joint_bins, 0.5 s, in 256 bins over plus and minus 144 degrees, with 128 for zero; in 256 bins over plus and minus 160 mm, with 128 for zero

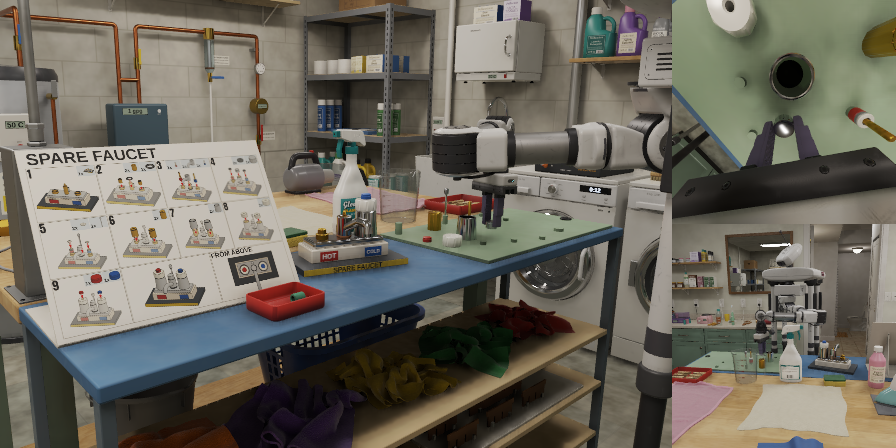R joints -55 86 88 121 92 95 31, 654 -34 912, 0 1 -100, 99 -11 0, 27. Torso joints 653. Base. Camera -339 1082 1208, 82 -54 -21, -55 -84 1

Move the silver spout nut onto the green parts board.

128 127 130 128 130 127 129 88 128 128 128 128
